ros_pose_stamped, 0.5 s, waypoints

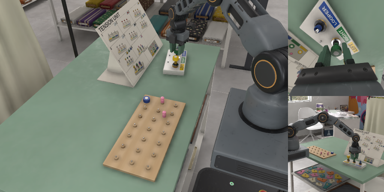R 470 -404 80, 0 0 -100, -96 27 0, 34. Base. Camera 153 664 701, 33 -70 -63, -92 -40 -4
pose: {position: {x: 0.4702, y: -0.4038, z: 0.0799}, orientation: {x: 0.603, y: -0.798, z: 0.000, w: 0.002}}
gripper: {position: 0.0344}
base: {forward: 0.0000, left: 0.0000, turn_left: 0.000}

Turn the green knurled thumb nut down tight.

pose: {position: {x: 0.4698, y: -0.4033, z: 0.0795}, orientation: {x: 0.936, y: -0.352, z: -0.003, w: 0.003}}
gripper: {position: 0.0338}
base: {forward: 0.0001, left: 0.0000, turn_left: 0.000}
